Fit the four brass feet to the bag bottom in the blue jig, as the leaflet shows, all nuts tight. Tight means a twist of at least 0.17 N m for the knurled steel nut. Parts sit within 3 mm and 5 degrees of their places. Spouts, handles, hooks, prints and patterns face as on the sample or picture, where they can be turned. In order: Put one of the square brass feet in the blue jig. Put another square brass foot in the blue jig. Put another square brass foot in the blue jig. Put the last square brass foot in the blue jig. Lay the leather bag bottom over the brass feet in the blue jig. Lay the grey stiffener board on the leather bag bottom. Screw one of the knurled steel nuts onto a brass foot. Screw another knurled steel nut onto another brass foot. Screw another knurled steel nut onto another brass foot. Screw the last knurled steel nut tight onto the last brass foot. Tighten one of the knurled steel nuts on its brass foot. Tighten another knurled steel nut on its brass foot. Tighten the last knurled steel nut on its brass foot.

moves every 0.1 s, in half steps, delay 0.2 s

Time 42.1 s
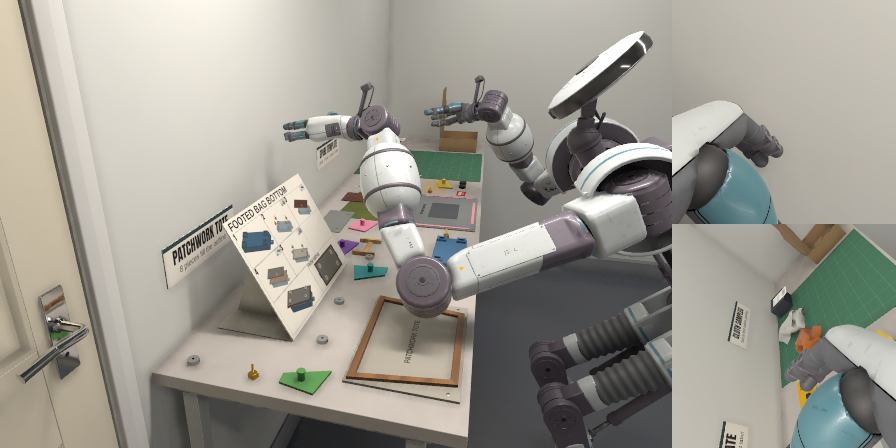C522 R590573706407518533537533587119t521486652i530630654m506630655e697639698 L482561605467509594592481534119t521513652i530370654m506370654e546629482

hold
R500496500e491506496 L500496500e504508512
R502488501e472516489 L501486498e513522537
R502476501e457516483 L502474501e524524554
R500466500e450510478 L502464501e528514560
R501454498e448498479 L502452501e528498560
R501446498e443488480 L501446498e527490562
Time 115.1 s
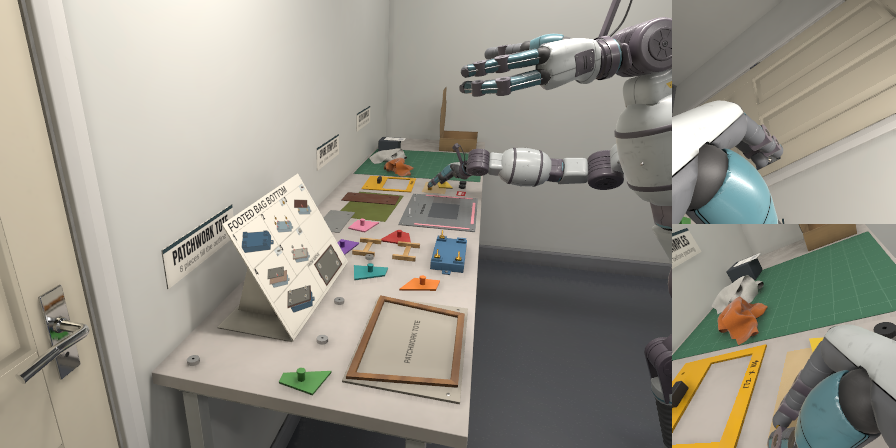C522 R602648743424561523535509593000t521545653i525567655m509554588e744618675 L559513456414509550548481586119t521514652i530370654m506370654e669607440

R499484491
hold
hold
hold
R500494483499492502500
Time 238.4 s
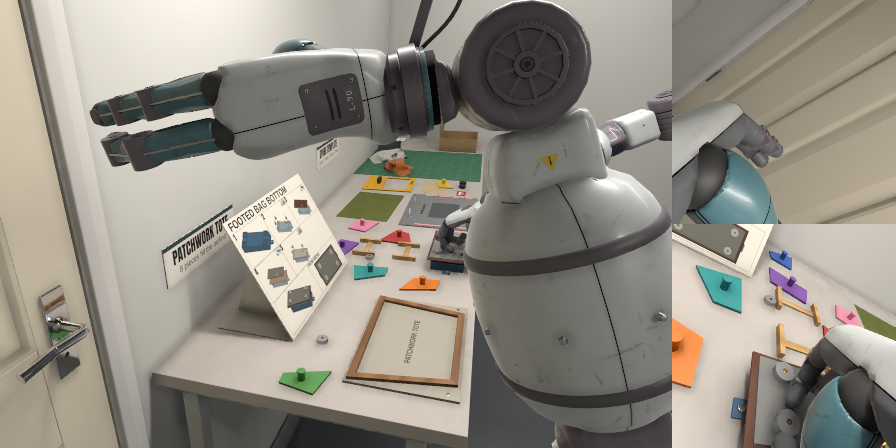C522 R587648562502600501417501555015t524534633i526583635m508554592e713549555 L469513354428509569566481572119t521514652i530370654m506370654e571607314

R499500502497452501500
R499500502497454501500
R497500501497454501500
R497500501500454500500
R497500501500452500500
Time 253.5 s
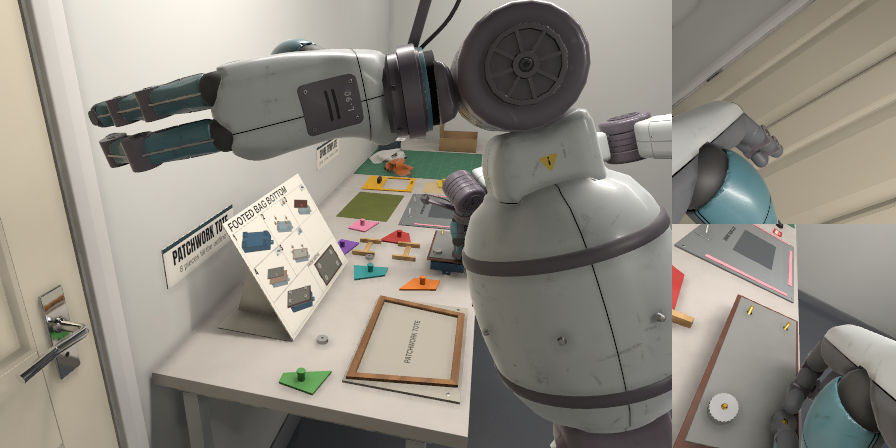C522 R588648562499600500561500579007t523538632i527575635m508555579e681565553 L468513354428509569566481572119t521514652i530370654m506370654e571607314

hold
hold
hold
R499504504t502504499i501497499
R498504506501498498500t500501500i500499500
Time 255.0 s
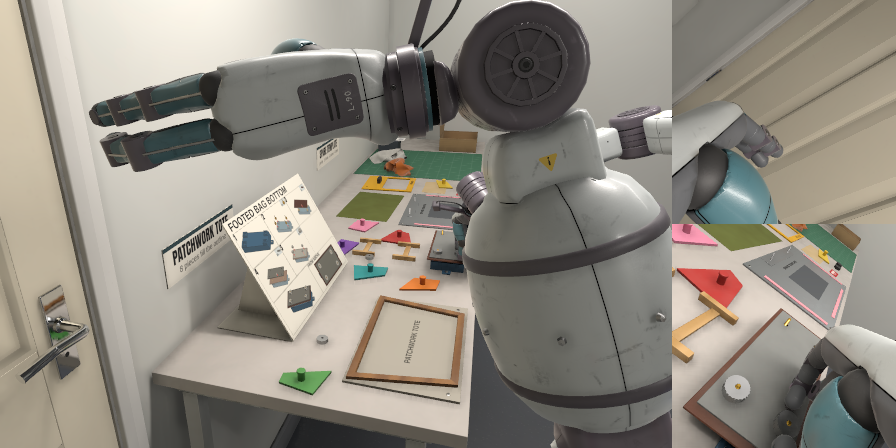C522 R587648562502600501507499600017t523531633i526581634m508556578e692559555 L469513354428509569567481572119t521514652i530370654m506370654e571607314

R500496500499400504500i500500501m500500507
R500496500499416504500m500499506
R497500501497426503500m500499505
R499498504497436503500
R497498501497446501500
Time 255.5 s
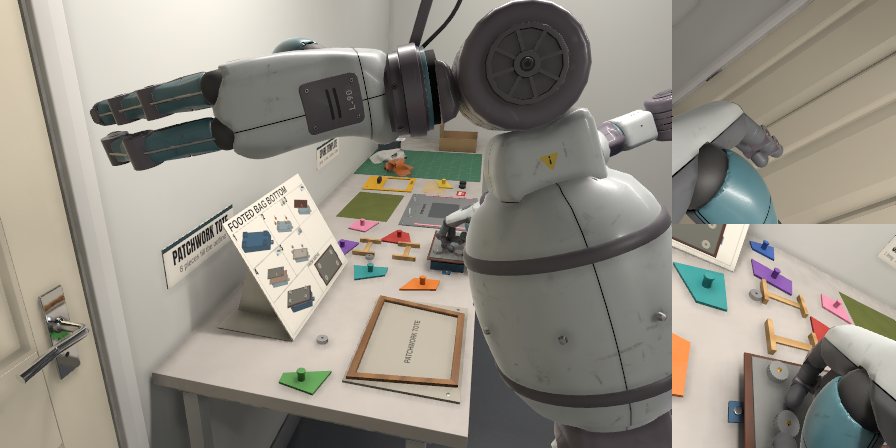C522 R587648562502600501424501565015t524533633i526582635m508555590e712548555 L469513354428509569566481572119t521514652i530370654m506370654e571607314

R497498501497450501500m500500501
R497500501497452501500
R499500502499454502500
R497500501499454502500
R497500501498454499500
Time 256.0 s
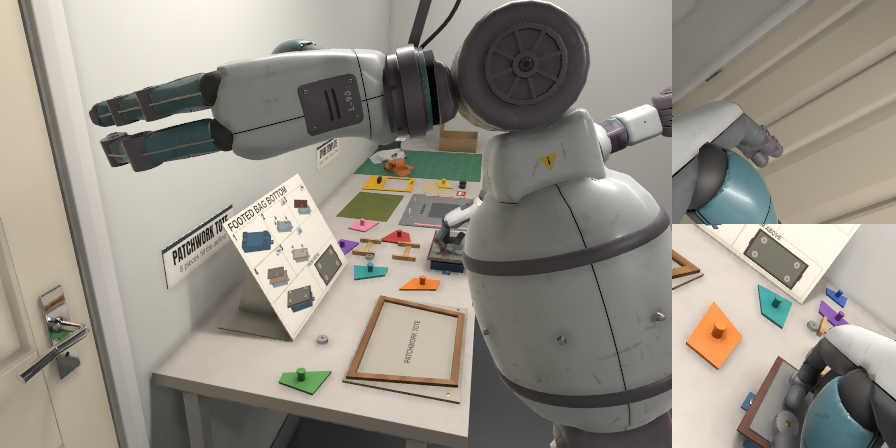C522 R587648562502600500402502519015t524533633i526582635m508554593e715546555 L468513354428509569566481572119t521514652i530370654m506370654e571607314

R498500499498452499500
R498500499500452500500
R498500499500452500500e473508502
R499500497498446499500
R496498499498436499500
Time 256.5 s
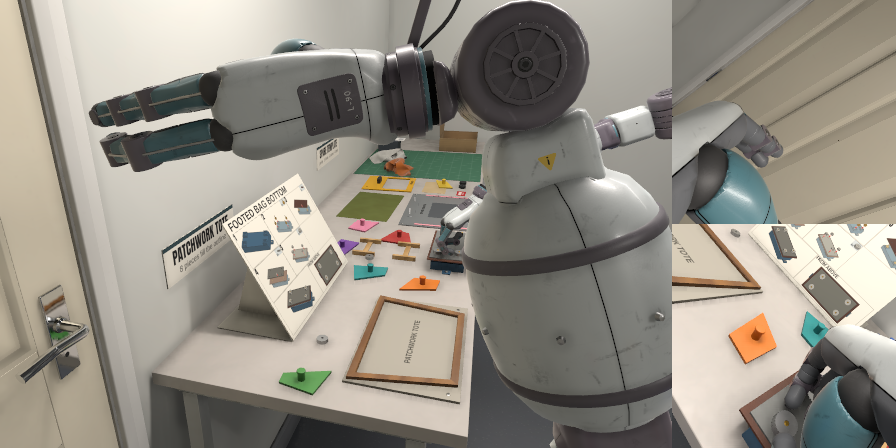C522 R586648562501600500403501477015t524533633i526582635m508554593e712548555 L468513355428509569566481572119t521514652i530370654m506370654e571607314

R499504497499428497500
R496500499501416498500
R499502497501400498500e405538497
R500502496499386497500
R500500496501382496500
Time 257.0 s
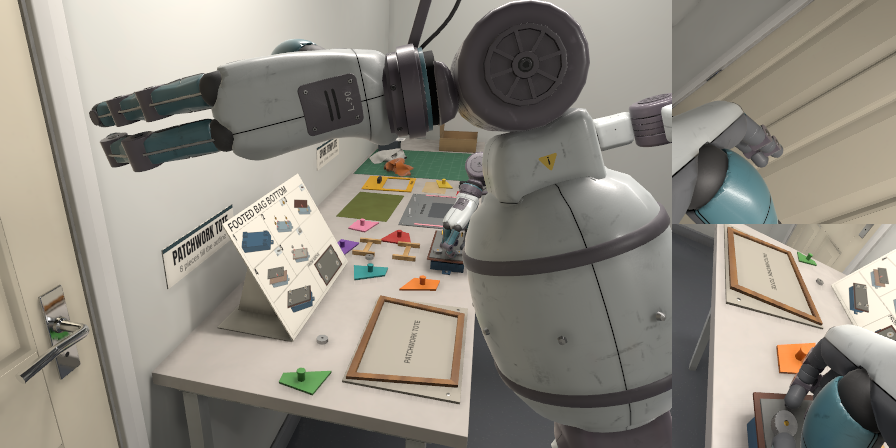C522 R586648562501600500433501426015t524533633i526582635m508554593e700554556 L468513355428509569566481572119t521514652i530370654m506370654e572607314

R500502496501382496500e383524480
R501502498502382494500
R503500499502380494500
R503502499504380495500e426500481
R502500501504408495500
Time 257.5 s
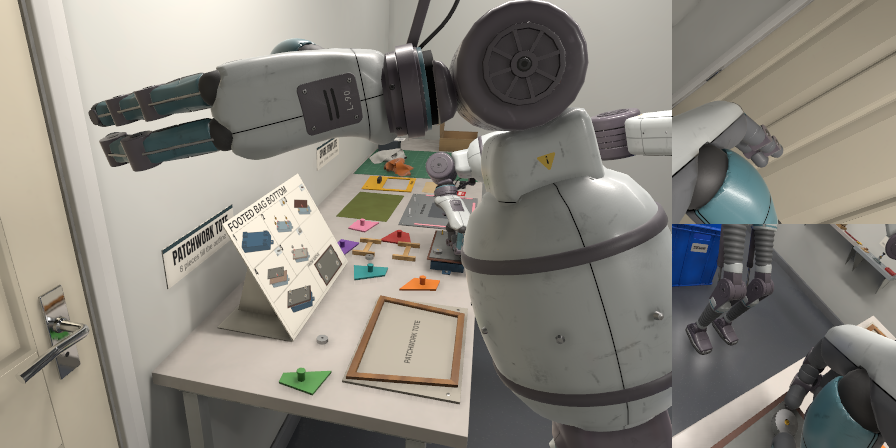C522 R586648561499600499530500404015t524533633i526582635m508554593e673562552 L468513355428509569566481572119t521514652i530370654m506370654e571607314

R500500500504452495500
hold
hold
hold
hold
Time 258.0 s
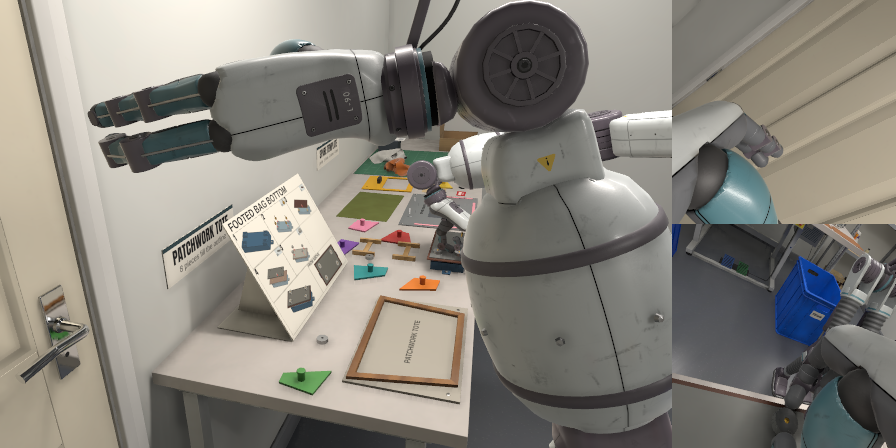C522 R586648561501600500581499441015t524533633i526582635m508554593e662562549 L468513354428509569566481572119t521514652i530370654m506370654e571607314

Rt500501501i500498500
R503500499t500505501i500495500
Rt500505500i500495500
R502500501500504500500i501495500
R500500500500512500500t500499499i500499499
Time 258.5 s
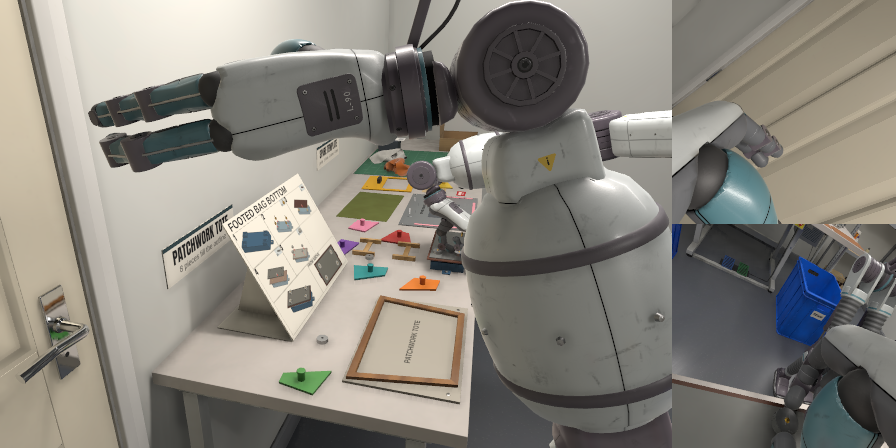C522 R586648561501600501581499441012t524535634i526580636m508554593e662562549 L468513354428509569566481572119t521514652i530370654m506370654e571607314

R499500502500524500500t501501498i501497498m500500498
R497500501500558500500t501505497i501494497m500499496
R497500503499594502500t501506498e547498512
R500502504499614502500t501506499i501494498m500500496
R502500507499620502500t501506499m500500496
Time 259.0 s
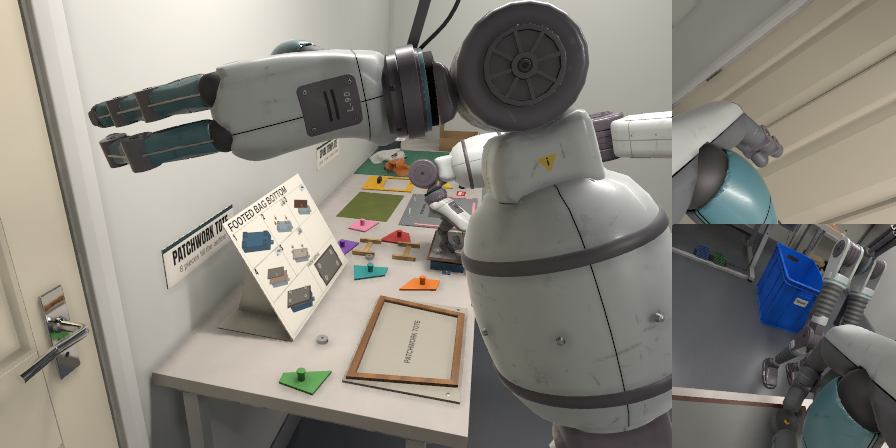C522 R586648561502600501567500425009t524536632i527577635m508554591e664562550 L468513354428509569566481572119t521514652i530370654m506370654e571607314

R502502505499620502500i501494498m500500496e608482521
R502502505499618504500m500500496
R502502505499618504500t502506498m500500496
R502502505500616504500
R503502503500598504500m500500497
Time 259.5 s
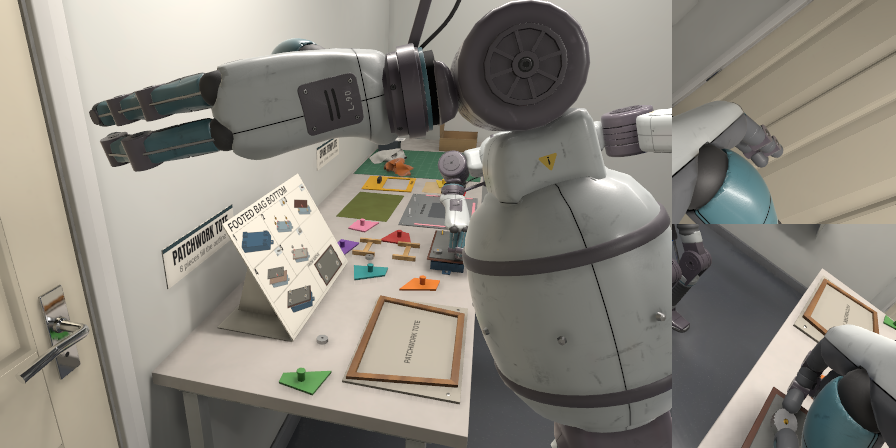C522 R585648562503600501469502405007t523538633i527576635m508554584e687559555 L468513354428509569567481572119t521514652i530370654m506370654e572607314

R504502501500578506500
R504502501500568504500m500501498
R502502501501562503500
R502502501499554502500m500502499
R503502499499550502500
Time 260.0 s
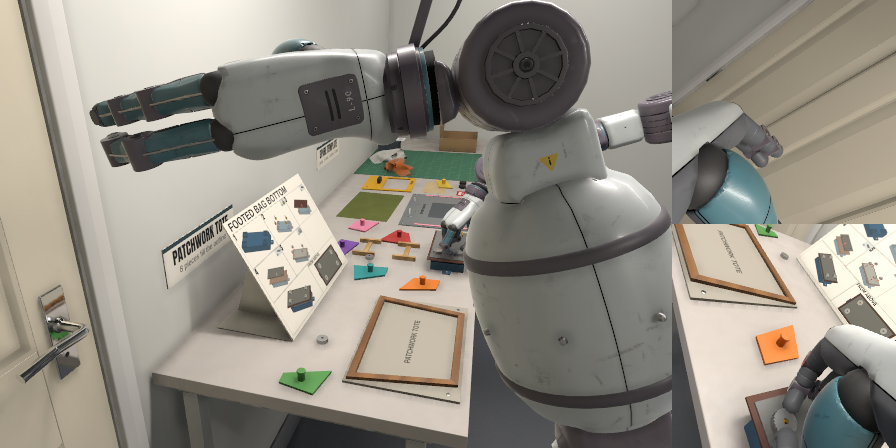C522 R586648562502600500409502459007t524538632i527576635m509554580e708550556 L468513354428509569566481572119t521514652i530370654m506370654e572607314

R503504499501548503500
R503504499501546503500
R503504499501546503500
R503504499502548501500
R501502498500548500500
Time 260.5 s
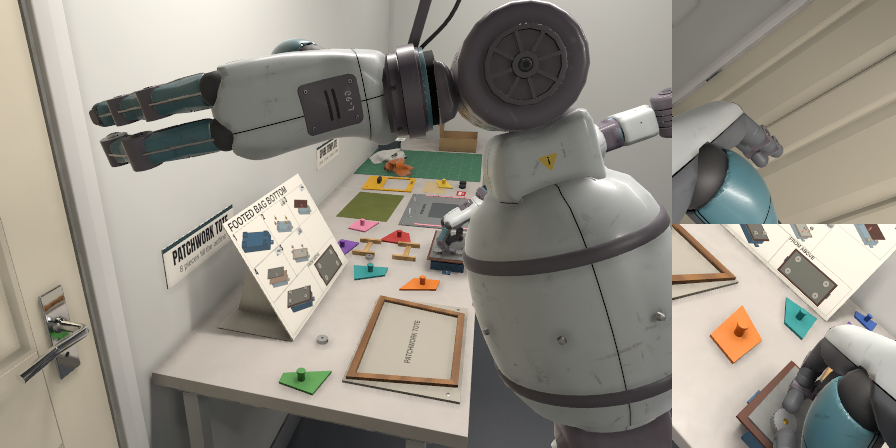C522 R587649563502600500400502504008t524538632i527576635m509556579e715547555 L468513354428509569566481572119t521514652i530370654m506370654e571607314

R501502498500548500500
R500504500502550501500
R500504500503558499500e484508502
R501502498503570499500
R501502498503578499500
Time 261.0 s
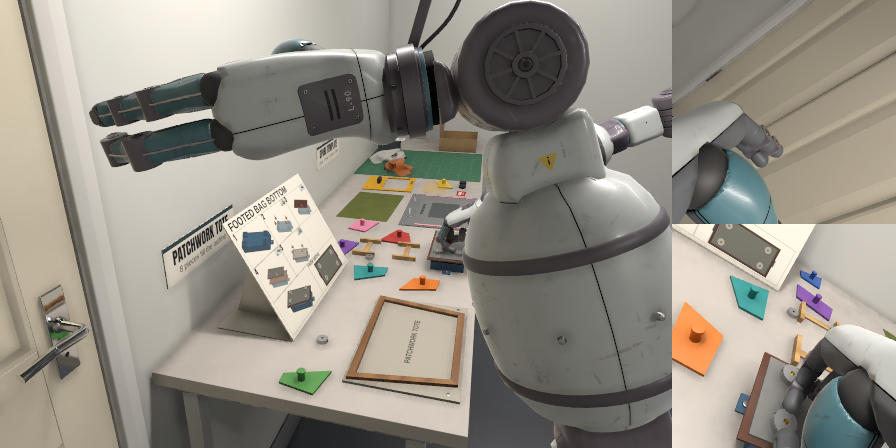C522 R587648563501600499411501546008t523538632i527576635m509556579e715547555 L468513355428509569566481572119t521514652i530370654m506370654e571607314

R501504498503590499500e443530503
R501504498501606498500
R501502498501616498500
R500504496501618496500e393554492
R500504496502618494500
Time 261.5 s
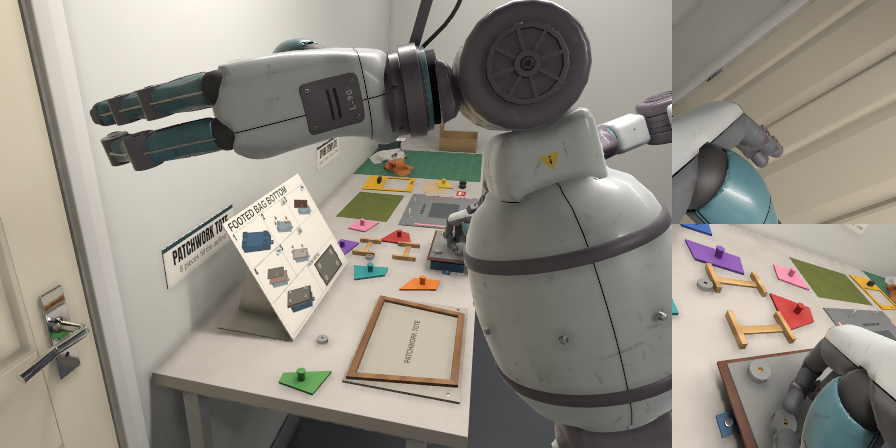C522 R588648563499600499467501594008t523537632i527575635m509556579e704553556 L469513354428509569566481572119t521514652i530370654m506370654e571607314

R500504496502618494500e389550482
R498504495500620496500t503506499
R497504497500618496500
R499504497500584496500
R498504499500538496500
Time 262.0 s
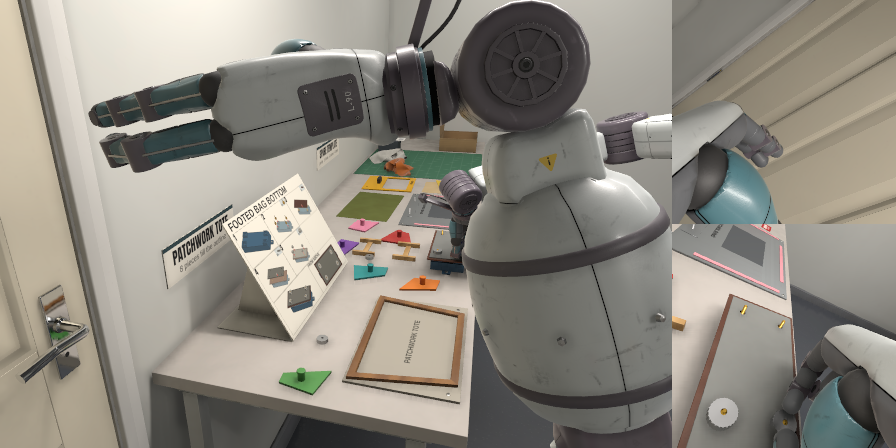C522 R588648562498600501566500575008t523537633i527575635m509556579e679565553 L468513354428510569566481572119t521514652i530370654m506370654e571607314

hold
hold
hold
R499504504t501503499i500498499
R499504504498492499500t500499500i500501500e499492502
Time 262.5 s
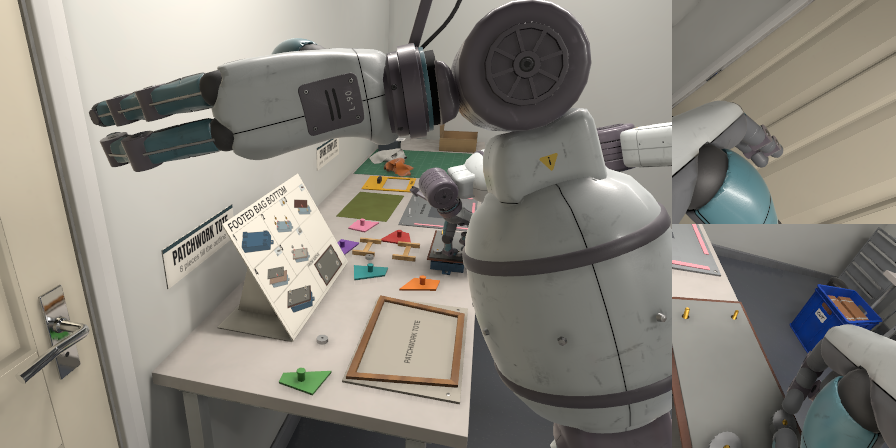C522 R587648561500600502589499545008t524537633i527575635m509556579e672570550 L469513354428509569566481572119t521514652i530370654m506370654e571607314

R501504503498476499500e509486506
R500502504498440499500i500501500
R502502505499404497500t500499500i500501500
R501500503501386498500t500497500i500502500e582456521
R504498501500382500500t500495501i500504500
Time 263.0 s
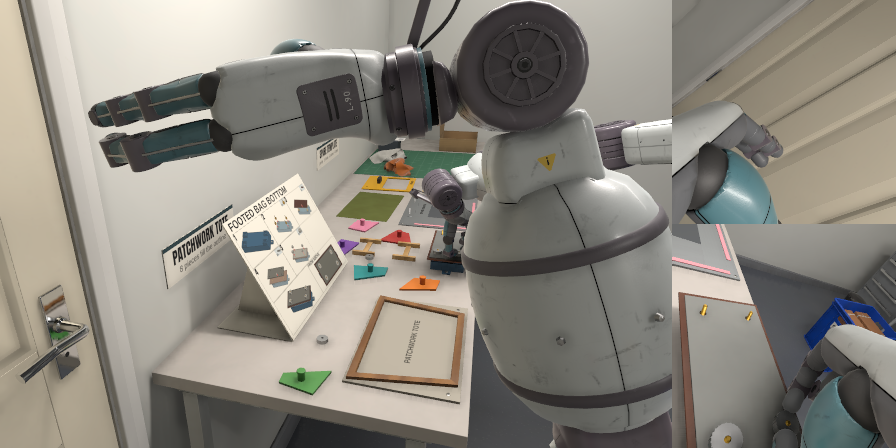C522 R587648562500600501579499562010t524536633i527577635m509556579e675567551 L468513354428510569566481572119t521514652i530370654m506370654e571607314

R502498501499380502500t500495500
R501500503497380501500t500499500i499503500m500499504
R499498502497380501500t500502500m500500507
R499496502499384502500m500500507
R500498500499400502500i500501500m500500507
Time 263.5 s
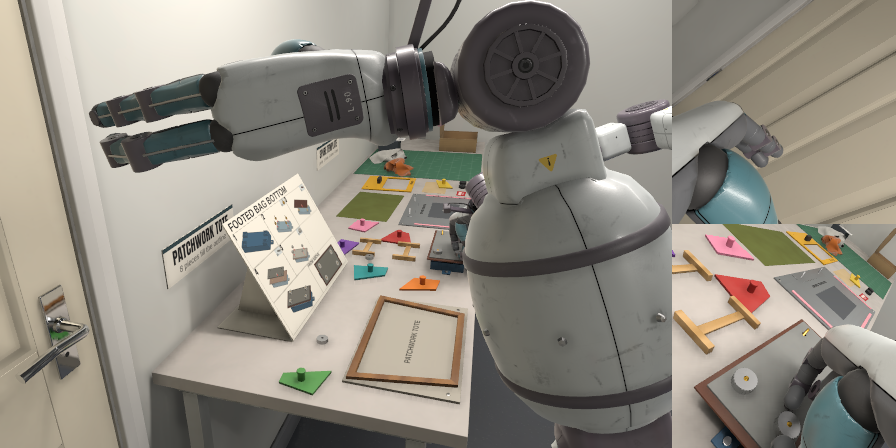C522 R587648563502600501486500599017t524531633i526581635m509556580e698556555 L468513354428509569567481572119t521514652i530370654m506370654e572607314

R500498500499416504500m500499506
R499500502497426503500m500499505
R499500504497436501500
R497498501497444501500
R497498501497450501500m500500501
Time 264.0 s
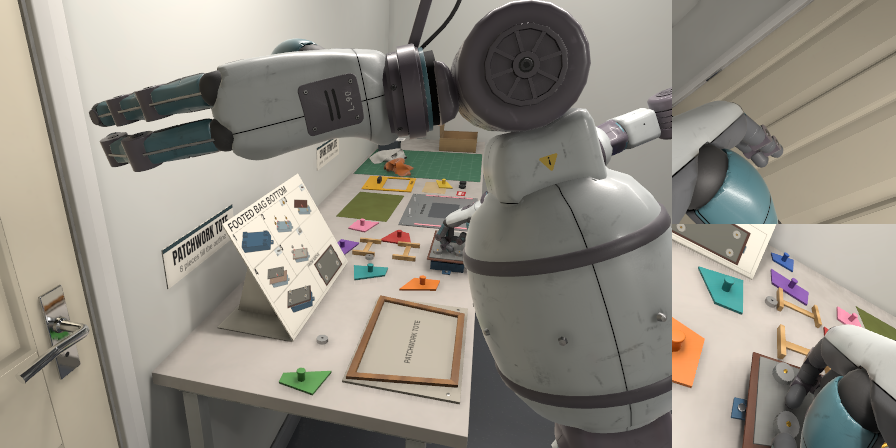C522 R587648562502600501416501554015t524533633i526583635m508554591e714547555 L468513354428509569566481572119t521514652i530370654m506370654e572607314

R499500502497452501500
R499500502497454501500
R497500501497454501500
R497500501500454500500
R498500499500454500500
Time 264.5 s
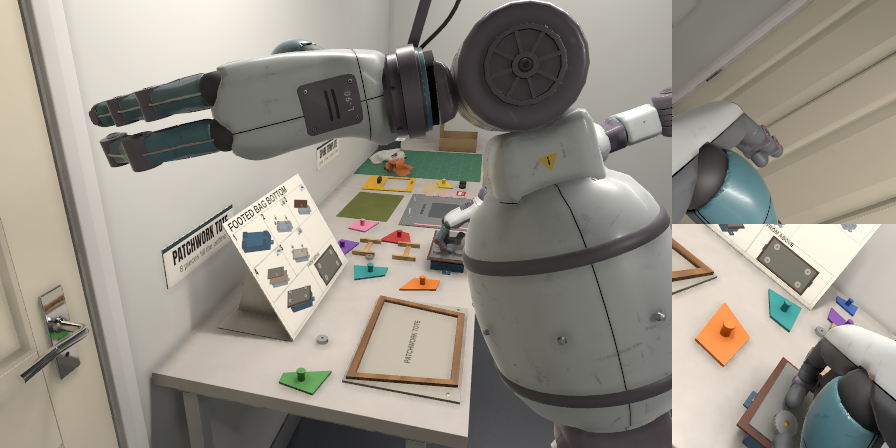C522 R587648562502600500401502511015t524534633i526583635m508554593e715546555 L468513354428509569566481572119t521514652i530370654m506370654e572607314

R499500497498452499500e480504503
R498500499498452499500
R496498500500446500500
R499500497498436499500
R497502497498428499500
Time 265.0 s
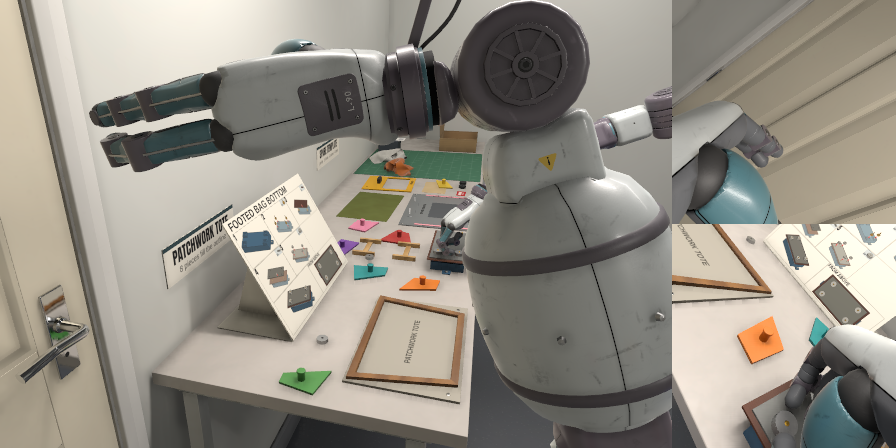C522 R586648562501600500405501469015t524534633i526583635m508554593e711548556 L468513354428510569566481572119t521514652i530370654m506370654e571607314

R498502499501416498500
R499502497501398498500e403538496
R500502496499386497500
R498502495500382496500
R500502496501382496500e381526481
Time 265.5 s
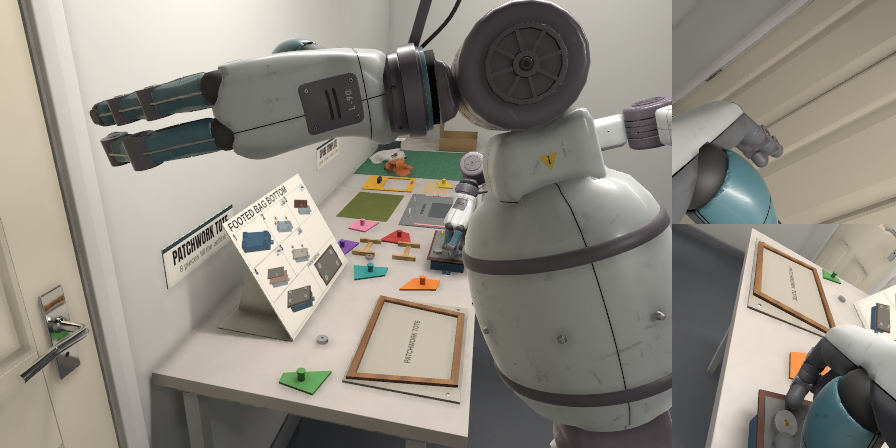C522 R586648562500600500448500414015t524534633i526583635m508554593e695556556 L469513355428509569566481572119t521514652i530370654m506370654e571607314

R501500498503382497500
R503500499504382495500e406504478
R503502499504382495500
R500500500504406495500
R500500500504452495500
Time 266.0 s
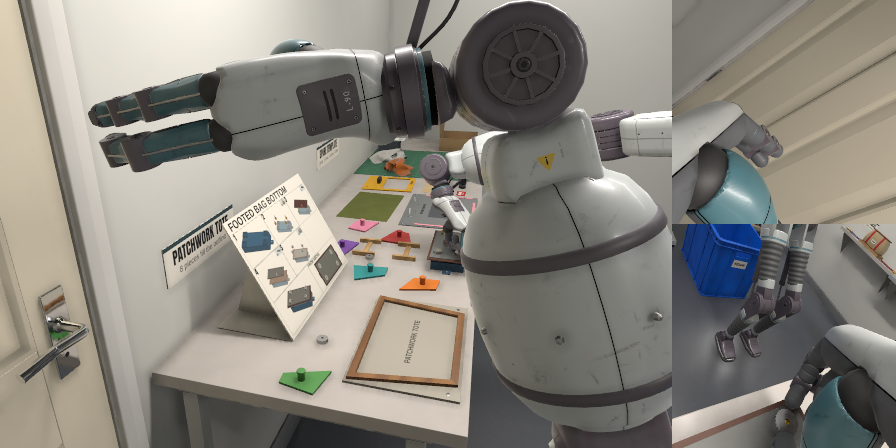C522 R586648561499600499549500413015t524534633i526583635m508554593e669562551 L468513355428510569566481572119t521514652i530370654m506370654e571607314

hold
R501500503503498497500
hold
hold
Rt500503500i500497500
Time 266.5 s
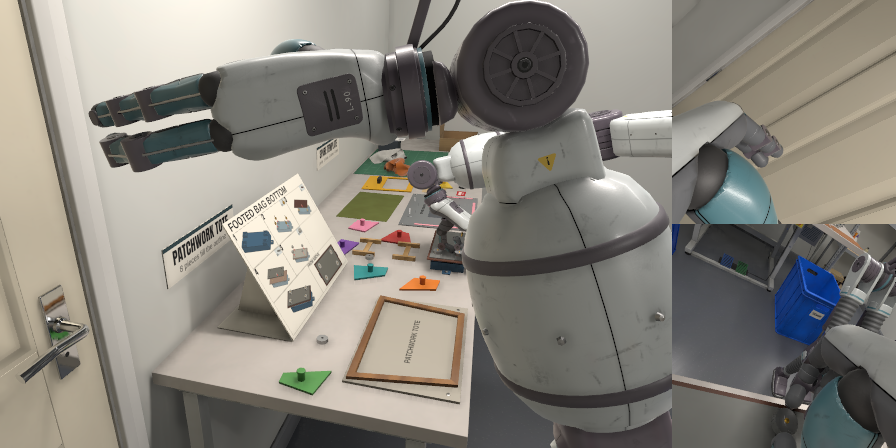C522 R586648561501600500581499441015t524534633i526583635m508554593e663561549 L468513355428509569566481572119t521514652i530370654m506370654e571607314

Rt500505500i500495500
R503500499500502500500
R503500499500504500500i500495500
R500500500500510500500t500499499i500499499m500500499
R500500500500524500500t501502498i501497498m500500497
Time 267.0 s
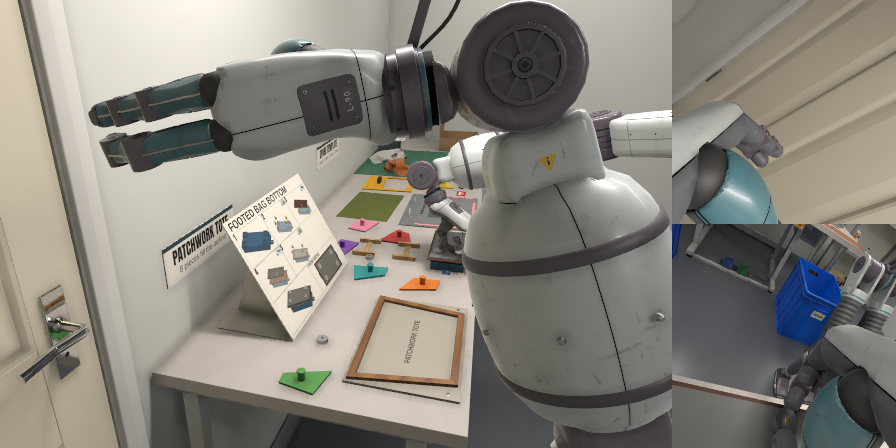C522 R586648561501600501581499441009t524537633i526579635m508554593e662562549 L468513354428509569566481572119t521514652i530370654m506370654e572607314

R499502502499560502500t501505497i501495497m500499496e522498509
R499502504501594503500m500500496
R500502504499614502500t501504499i500498500m500500496
R500502504499618502500t501502500m500500496e591490521
R500502504499620502500m500500496
